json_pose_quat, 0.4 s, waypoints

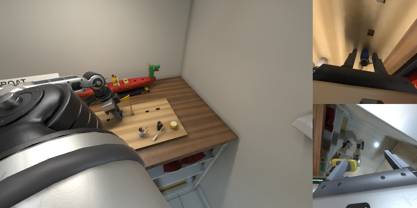R 280 -210 404, 0 0 -100, 30 -95 0, 110. L 207 508 40, 24 -9 -97, 35 94 0, 46. Base. Head 52 42. Camera 92 66 480, 46 59 -66, 78 -62 0
{"right": {"position": [0.280, -0.210, 0.404], "rotation": [0.001, 0.989, 0.151, 0.000], "gripper": 0.110}, "left": {"position": [0.207, 0.508, 0.040], "rotation": [0.126, 0.178, 0.976, -0.024], "gripper": 0.046}, "base": [0.000, 0.000, 0.000], "head": [0.900, 0.726]}

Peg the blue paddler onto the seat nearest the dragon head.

{"left": {"rotation": [0.128, 0.177, 0.976, -0.023], "gripper": 0.013}}
